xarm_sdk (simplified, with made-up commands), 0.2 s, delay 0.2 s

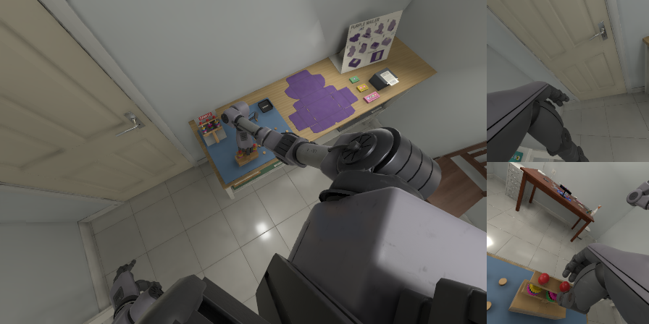R 360 -376 987, 0 1 -100, -71 70 1, 28, tips 15 26 124, 22 68 125, 5 68 126, -11 40 66, -27 38 59. L 391 290 1165, 0 0 -100, -100 0 0, 96, tips 15 12 123, 26 -105 124, 5 -106 125, -16 -106 122, -40 -102 103. Base. Camera 187 -45 1861, 16 -27 -95, -86 -51 0
right.set_servo_cartesian([359.6, -375.7, 986.7, 179.5, 0.2, -134.7])
right.set_gripper_position(244)
right.move_thumb(15.0, 25.7, 124.3)
right.move_index(22.4, 68.4, 125.1)
right.move_middle(5.0, 68.0, 125.6)
right.move_ring(-11.3, 39.7, 65.8)
right.move_little(-27.1, 38.1, 59.2)
left.set_servo_cartesian([390.6, 290.1, 1165.3, -179.9, 0.1, -90.0])
left.set_gripper_position(850)
left.move_thumb(15.0, 12.0, 123.1)
left.move_index(25.9, -105.4, 124.4)
left.move_middle(5.0, -106.2, 125.3)
left.move_ring(-16.1, -106.4, 121.7)
left.move_little(-39.7, -102.0, 103.2)
base.move(0.0, 0.0, 0.0)

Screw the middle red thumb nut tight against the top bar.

right.set_servo_cartesian([359.7, -375.8, 985.7, 180.0, 0.0, -130.2])
right.move_thumb(14.9, 25.5, 124.3)
right.move_index(22.3, 68.4, 125.1)
right.move_ring(-11.5, 39.6, 65.9)
right.move_little(-27.4, 38.0, 59.3)
left.set_servo_cartesian([390.0, 289.9, 1165.1, -180.0, 0.0, -90.0])
